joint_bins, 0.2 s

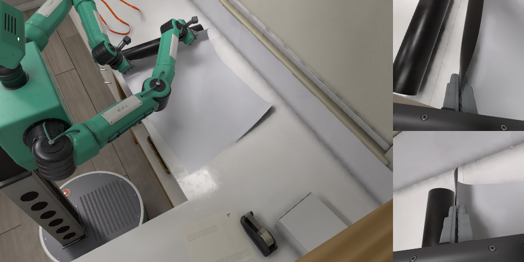R joints 79 -17 -82 42 -141 49 75, 809 256 115, 72 32 -61, 10 -93 -36, 2. L joints 95 45 -105 140 -127 102 96, 465 220 106, 53 31 -79, 11 -95 -30, 2. Torso joints 659. Camera 200 -874 1134, 27 51 -82, 87 -49 -1

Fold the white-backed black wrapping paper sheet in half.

143 130 129 133 135 151 117 1 140 134 148 131 150 123 122 0 131
